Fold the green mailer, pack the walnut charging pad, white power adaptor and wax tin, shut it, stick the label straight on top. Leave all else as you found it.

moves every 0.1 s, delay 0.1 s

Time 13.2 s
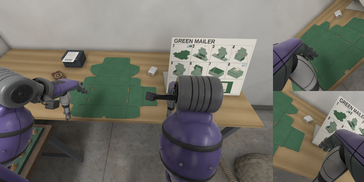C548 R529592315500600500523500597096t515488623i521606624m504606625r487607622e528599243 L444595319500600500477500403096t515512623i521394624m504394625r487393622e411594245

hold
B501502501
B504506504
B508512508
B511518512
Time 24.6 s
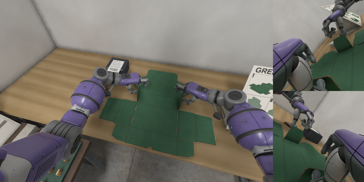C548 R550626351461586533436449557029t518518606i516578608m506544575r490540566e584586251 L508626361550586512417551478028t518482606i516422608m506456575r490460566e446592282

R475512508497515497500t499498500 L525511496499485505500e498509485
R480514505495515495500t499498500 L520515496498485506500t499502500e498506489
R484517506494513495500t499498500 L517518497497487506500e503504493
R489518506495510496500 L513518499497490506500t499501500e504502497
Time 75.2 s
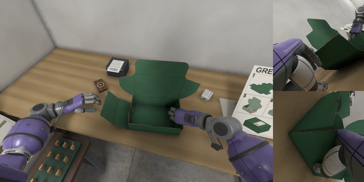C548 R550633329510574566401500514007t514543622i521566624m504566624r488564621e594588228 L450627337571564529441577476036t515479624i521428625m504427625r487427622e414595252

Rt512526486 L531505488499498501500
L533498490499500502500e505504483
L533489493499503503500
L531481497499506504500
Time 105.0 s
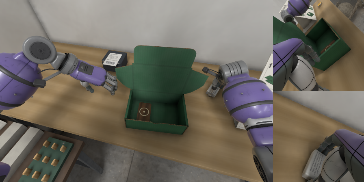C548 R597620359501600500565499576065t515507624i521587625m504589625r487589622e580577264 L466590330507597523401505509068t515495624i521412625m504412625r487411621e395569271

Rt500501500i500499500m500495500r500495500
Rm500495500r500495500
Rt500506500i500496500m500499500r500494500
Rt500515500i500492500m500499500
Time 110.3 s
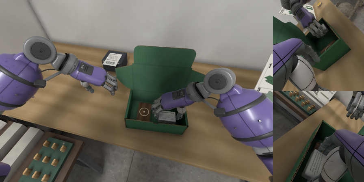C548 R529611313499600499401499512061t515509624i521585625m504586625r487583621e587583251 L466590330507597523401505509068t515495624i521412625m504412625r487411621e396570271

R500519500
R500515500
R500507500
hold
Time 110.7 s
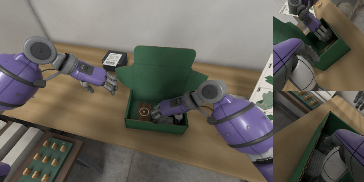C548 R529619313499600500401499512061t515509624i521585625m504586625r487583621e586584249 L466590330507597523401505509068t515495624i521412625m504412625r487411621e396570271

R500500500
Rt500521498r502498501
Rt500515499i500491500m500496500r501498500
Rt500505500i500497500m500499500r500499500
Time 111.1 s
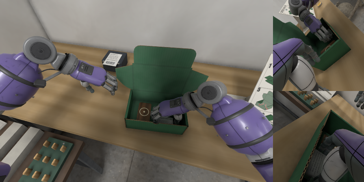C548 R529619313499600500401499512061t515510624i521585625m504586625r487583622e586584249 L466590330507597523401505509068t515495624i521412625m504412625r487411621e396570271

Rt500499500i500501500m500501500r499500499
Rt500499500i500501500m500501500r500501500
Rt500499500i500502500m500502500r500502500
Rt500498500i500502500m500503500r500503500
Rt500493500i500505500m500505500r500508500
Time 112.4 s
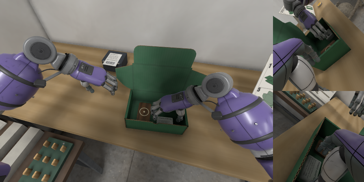C548 R530606312499600500401499513076t515501624i521592625m504592625r488593621e588581252 L466590330507597523401505509068t515495624i521412625m504412625r487411621e396570271

R519464494501504500500
R529471490501506500500
R540480486501509499500
R546489484501510499500e526493468
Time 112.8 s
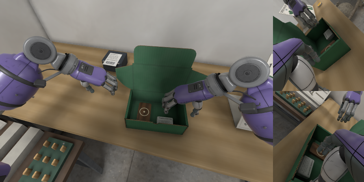C548 R542593309500600502402500522076t515501624i521592625m504592625r488593621e597576247 L466590330507597523401505509068t515495624i521412625m504412625r487411621e396570271

R549495483501510499500
R551498483502511499500
R550500483502511499500
R549501483501510499500
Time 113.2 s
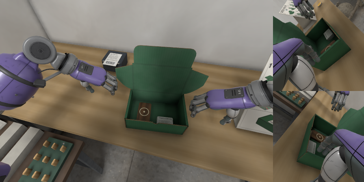C548 R564591301502600505407500538076t515501624i521592625m504592625r488593621e609571229 L466590330507597523401506509068t515495624i521412625m504412625r487411621e396570271

R550500483501510498500
R551500482502511498500
R551501482502511499500e509483460
R551501483502510499500e504487465
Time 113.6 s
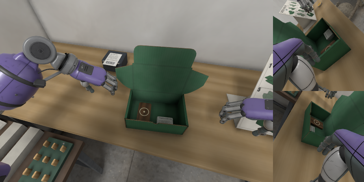C548 R586591294504600507414500552076t515501624i521592625m504592625r488593621e615563211 L466590330508597523401506509068t515495624i521412625m504412625r487411621e396570271

R551501483501510498500e502489470
R550501483501510498500e499494475
R550501483502511498500e495501479
R550500483502511499500e494504483
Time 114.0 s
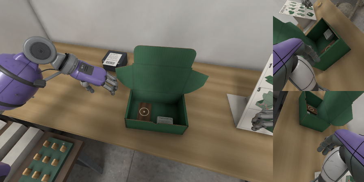C548 R608592287507599509423500564076t515501624i521592625m504592625r488593621e614561200 L466590330507597523401506509068t515495624i521412625m504412625r487411621e396570271

R551502482501511499500
R550504483501511498500
R549508484502511498500
R548512484502510498500
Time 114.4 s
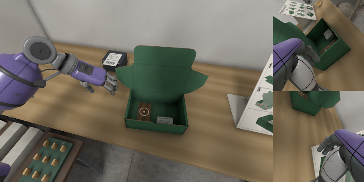C548 R630593280510599511435498576076t515501624i521592625m504592625r488593621e612563195 L466590330507597523401505509068t515495624i521412625m504412625r487411621e396570271

R547516484501510498500
R542518485501510499500
R527513491501507499500
hold
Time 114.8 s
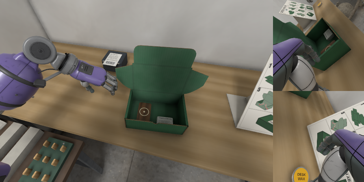C548 R647599274513599512446497584076t515501624i521592625m504592625r488593621e611564195 L466590330507597523401505509068t515495624i521412625m504412625r487411621e396570271

R500500500
hold
R500502500t500501500i500499500r500498500
R501513501t500506500i500497500m500498500
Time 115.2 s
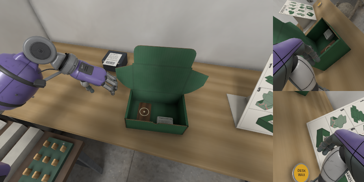C548 R647600274513598511446498584076t515501624i521592625m504592625r488592621e611564195 L466590330507597523401505509068t515495624i521412625m504412625r487411621e396570271

R501525501t500502500i500499500r500499500
R501529501m500499500
R501528500
R501523500
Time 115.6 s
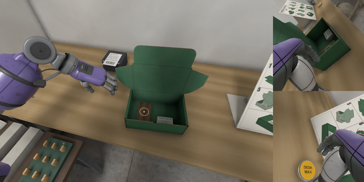C548 R648611274513598511446498584072t515503624i521591625m504591625r488591621e610568196 L466590330507597523401505509068t515495624i521412625m504412625r487411621e396570271

R500519500
R500517501
R500514500
R500508500
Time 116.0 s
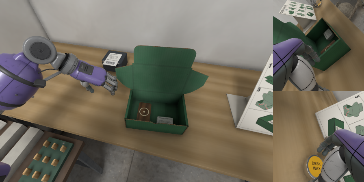C548 R648619274513598511446498584072t515503624i521591625m504591625r488591621e608570197 L466590330507597523401505509068t515495624i521412625m504412625r487411621e396570271

hold
R500500500
hold
Rt500503500i500497500m500497500r500497500
Rt500505500i500494500m500495500r500495500
Rt500505500m500495500r500495500
Rt500505500i500494500m500495500r500495500
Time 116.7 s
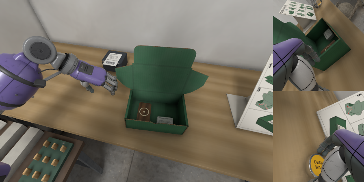C548 R648619274513598511446498584065t515507624i521586625m504587625r488588621e608570197 L466590330507597523401505509068t515495624i521412625m504412625r487411621e396570271

Rt500505500i500495500m500495500r500495500
Rt500505500i500495500m500495500r500495500
Rt500504500i500495500m500495500r500495500
Rt500504500i500495500m500495500r500495500
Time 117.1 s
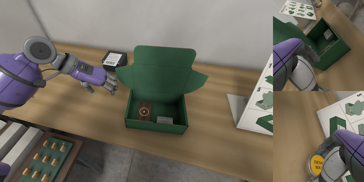C548 R648619274513598511446498584053t515512624i521580625m504581625r488582621e608570197 L466590330507597523401505509068t515495624i521412625m504412625r487411621e396570271

Rt500499500i500495500m500495500r500495500
Rt500503500i500499500m500499500r500495500
Rt500512499i500496499m500499499
Rt501520497i500493499m500498499
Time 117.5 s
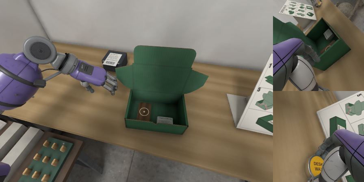C548 R648619274513598511446498584051t515512624i521578625m504578626r488575622e608570197 L466590330507597523401505509068t515495624i521412625m504412625r487411621e396570271

R500499500t501520497i499491499m500495499
R500490500t501519497i499488499m500492499r500498500
R499478501500499500500i499487498
R493465504500496500500
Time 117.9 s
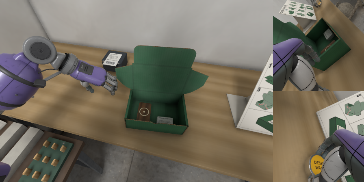C548 R648616274513598511446498584048t515516624i521578626m504579626r488573622e609569196 L466590330507597523401505509068t515495624i521412625m504412625r487411621e396570271

R485456507500492500500
R476458510499491500500
R469462513500490501500
R462471516500490501500
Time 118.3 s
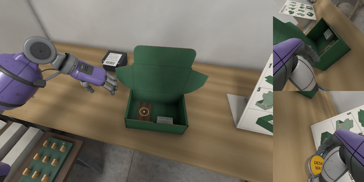C548 R640599278512598512437498577048t515515624i521578625m503579626r488573621e612563196 L466590330507597523401505509068t515495624i521412625m504412625r487411621e396570271

R458481519500491500500
R454489520500491500500
R453495521500490501500
R451498521500490501500
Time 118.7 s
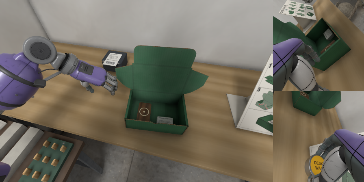C548 R621591286511598514426499567048t515515624i521578625m503579626r488573621e614562200 L466590330507597523401505509068t515495624i521412625m504412625r487411621e396570271

R450499522501490501500
R450500522501490501500
R451500523501491501500
R451500523500491500500
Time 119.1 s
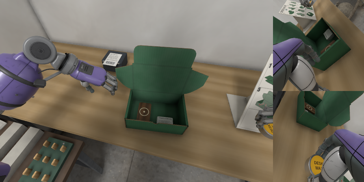C548 R599591295508599515417498556048t515515624i521578625m503579626r488573621e615562208 L466590330507597523401505509068t515495624i521412625m504412625r487411621e396570271

R451500524500490500500
R452500524501490501500
R450501525501490501500
R451501525501491501500
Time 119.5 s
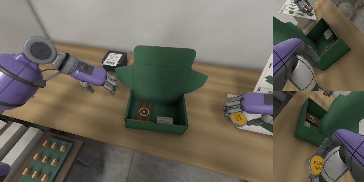C548 R578591305506599516410498543048t515515624i521578625m503579626r488573621e611568225 L466590330507597523401505509068t515495624i521412625m504412625r487411621e396570271

R451501524500491501500
R453500524500490500500
R452500524501490500500
R452501524501491501500
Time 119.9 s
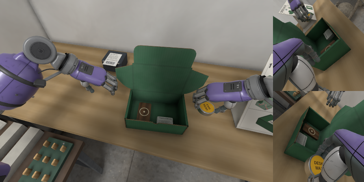C548 R556591316503599516404498529048t515515624i521578625m503579626r488573621e601574244 L466590330507597523401505509068t515495624i521412625m504412625r487411621e396570271

R452502524500491501500
R451502525500490500500
R455502522501491500500
R472502513501495500500
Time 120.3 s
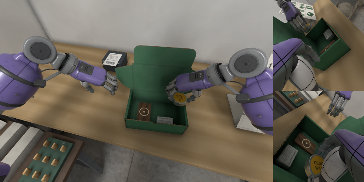C548 R535592326501599517401498515048t515515624i521578625m503579626r488573621e588574260 L466590330507597523401505509068t515495624i521412625m504412625r487411621e396570271

R491501504
R500500500
hold
R501503500
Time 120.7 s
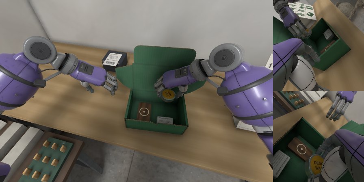C548 R530593328500599517401498513048t515515624i521578625m503579626r488573621e586575262 L466590330507597523401505509068t515495624i521412625m504412625r487411621e396570271

R501519500
R501536499
R501541499
R500538500
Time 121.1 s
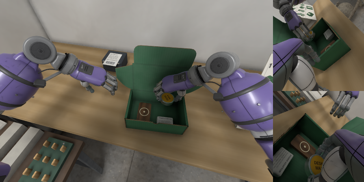C548 R530603328500599517401498513048t515515624i521578625m503579626r488573621e586579257 L466590330507597523401505509068t515495624i521412625m504412625r487411621e396570271

R500532500
R500525499t500518497m501492498
R500519500
R500514500
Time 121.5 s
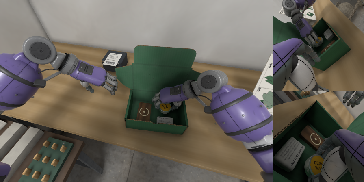C548 R530616328500599517401498513048t515515624i521578625m504579625r488573621e584582254 L466590330507597523401505509068t515495624i521412625m504412625r487411621e396570271

R500508500
R500503500
hold
hold
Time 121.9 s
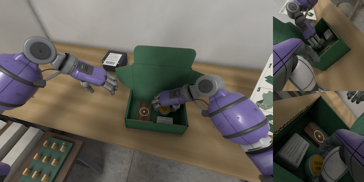C548 R530619328500598518401498513050t515514624i521578625m504579625r488573621e584583254 L466590330507597523401505509068t515495624i521412625m504412625r487411621e396570271

Rt500510499i500494499m500496499
Rt500501500i500500501m500500501
Rt500499500i500501500m500501500r500501500
Rt500499500i500502500m500502500r500502500
Rt500498500i500502500m500502500r500503500
Rt500498500i500502500m500503500r500504500
Rt500493500i500507500m500507500r500512500
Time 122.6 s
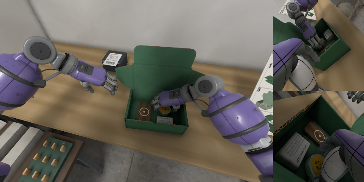C548 R530619328500598517401498513055t515511624i521581626m504582626r488576622e584583254 L466590330507597523401505509068t515495624i521412625m504412625r487411621e396570271

Rt500494500m500506500r500512500
Rt500496500
hold
R500490500
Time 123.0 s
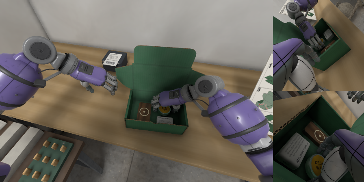C548 R530619328500598517401498513066t515506624i521587626m504588626r488587622e584583254 L466590330507597523401505509068t515495624i521412625m504412625r487411621e396570271

R500471500
R502458500
R506456499
R514460496
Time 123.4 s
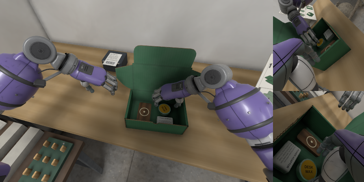C548 R531604328500598518401498513066t515506624i521587625m504588626r488587622e587579257 L466590330507597523401505509068t515495624i521412625m504412625r487411621e396570271

R525466493501500501500
R535475490502500501500
R543485487502501501500
R549492486502501501500
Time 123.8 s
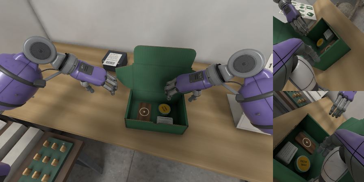C548 R546592324499598520401496513066t515506624i521587625m504588626r488588622e596574252 L466590330507597523401505509068t515495624i521412625m504412625r487411621e396570271

R551496485502501501500
R552496485502501500500
R551496485502501500500
R540496489502500500500
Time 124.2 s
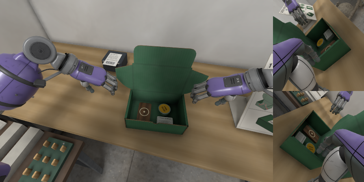C548 R568590318498597524401495515066t515506624i521587625m504588626r488588622e606570239 L466590330507597523401505509068t515495624i521412625m504412625r487411621e396570271

R519498495501500500500
R504500499
hold
hold
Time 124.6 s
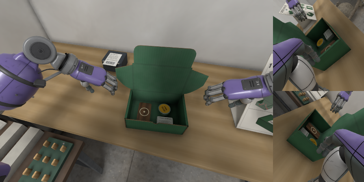C548 R573590316498597525401494515066t515506624i521587625m504588626r488588622e608568237 L466590330507597523401505509068t515495624i521412625m504412625r487411621e396570271

R500501500 L500501500
Re496500500 Le500498497
R499502500e495497499 L500501500e501494495
Re496491497 L500501500e501491494
Re496488496 Le502489493
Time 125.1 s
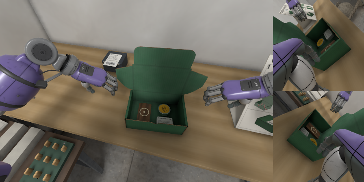C548 R573593317498597525401495515066t515506624i521587625m504588626r488588622e607570237 L466593331507597523401505509068t515495624i521412625m504412625r487411621e396570271

Re495486496 Le503488492
R500501500e494485496 Le503487492
Re494485496 Le503487492
R500500500e494487497 L500500499e503488493
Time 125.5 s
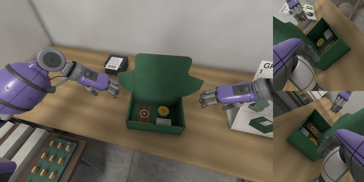C548 R574601320498597524401495514066t515506624i521587625m504588626r488588622e605572238 L467601334507597523401505509068t515495624i521412625m504412625r487411621e398573270

Re495489498 Le503490495
R500499500 L500499500
hold
R500500500
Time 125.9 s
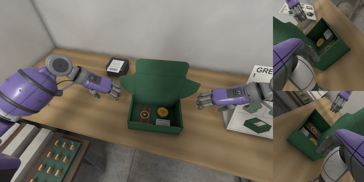C548 R574607322498597524401495515066t515506624i521587625m504588626r488588622e605574239 L467606336507597523401505509068t515495624i521412625m504412625r487411621e400576271

hold
L500499500
R500499500 L500500500
B500499501
B499495507
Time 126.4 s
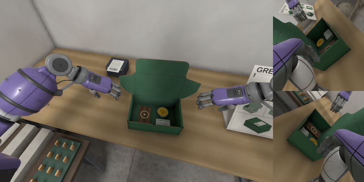C548 R574606322498597525401495515066t515506624i521587625m504588626r488588622e605574239 L467606336507597523401505509068t515495624i521412625m504412625r487411621e400576271

B497487518
B495480529
B494477533
B495479530
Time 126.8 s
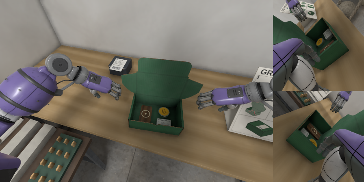C548 R574606322498597524401495515066t515506624i521587625m504588626r488588622e605574240 L467606336507597523401505509068t515495624i521412625m504412625r487411621e400576269

B497486520
hold
hold
hold
